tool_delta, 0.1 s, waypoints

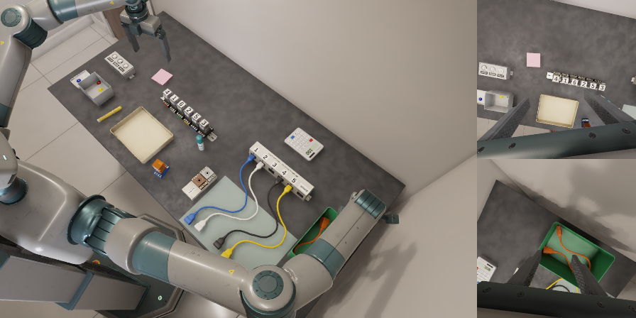R 327 1001 240, 8 100 6, -36 9 -93, 70. L -339 876 869, 0 100 0, 91 0 -41, 128. Base. Camera 1202, -1 90 43, 100 1 0

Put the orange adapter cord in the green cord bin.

done
